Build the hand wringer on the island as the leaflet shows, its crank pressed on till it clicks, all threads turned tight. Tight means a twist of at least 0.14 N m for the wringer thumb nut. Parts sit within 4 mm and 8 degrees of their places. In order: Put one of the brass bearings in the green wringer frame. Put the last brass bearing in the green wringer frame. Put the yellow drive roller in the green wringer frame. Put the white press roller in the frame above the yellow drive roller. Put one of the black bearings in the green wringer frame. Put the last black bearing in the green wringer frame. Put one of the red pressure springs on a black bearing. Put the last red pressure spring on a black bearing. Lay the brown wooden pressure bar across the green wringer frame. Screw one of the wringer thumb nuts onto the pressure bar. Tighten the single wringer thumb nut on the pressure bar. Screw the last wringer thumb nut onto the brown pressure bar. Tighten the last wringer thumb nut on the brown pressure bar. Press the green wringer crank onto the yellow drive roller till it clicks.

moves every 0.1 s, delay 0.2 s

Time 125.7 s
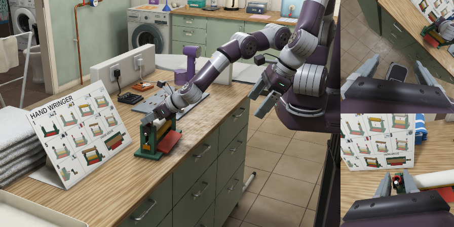C524 R476667615425560529537501593035e570595628 L564619535453587514499484599094e619530577

hold
hold
hold
R505495499 L502499502501498499500
R511490497500500501500 L502500503503495498500
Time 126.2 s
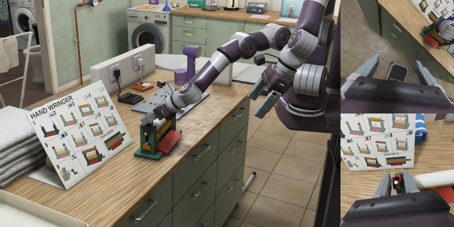C524 R476667615425560529537501593035e570595628 L564619535453587514499484599094e619530577

R521483493 L503501505505493496500
R528477492 L503502506506491495500
R532477499499502500500 L503501505505492496500
R533482511499505500504 L502500504503494498500
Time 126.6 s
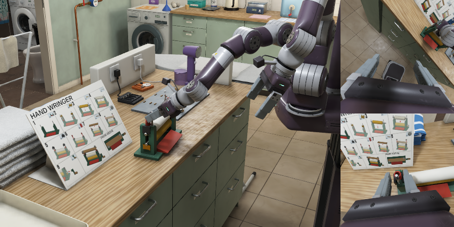C524 R482662613424559529536501593035e573590627 L564620537456588515490479597094e619530577

R532492529499509500500 L501500503502497499500
R529500545499513499500 L501499502
R527506555498515498500
R527508560498517499505
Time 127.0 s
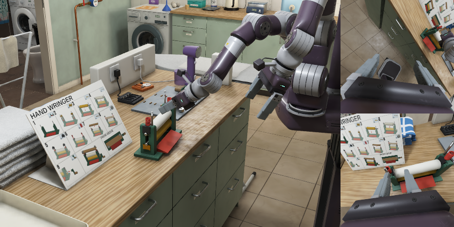C524 R495656620427559534544503590039e580577628 L565620538458589516482474595094e619530577

R527509561499517499500
R527509561499517498503
R527509561498517498500
R528509561498517499503
